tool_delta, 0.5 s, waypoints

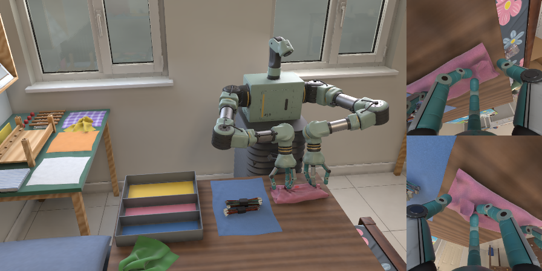R 356 926 1259, 5 95 -32, 99 0 13, 38, tips 0 -54 146, 11 7 147, -12 7 146. L 488 927 1280, 4 95 -32, 99 0 13, 38, tips 0 54 147, 11 -7 147, -12 -6 147. Base. Camera 973, -1 47 88, 100 2 0

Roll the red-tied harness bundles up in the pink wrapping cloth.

R480498481500500500501t500500500i500500500m500500501 L479504481500501500501t500500500i501500500m500500500 B500500500
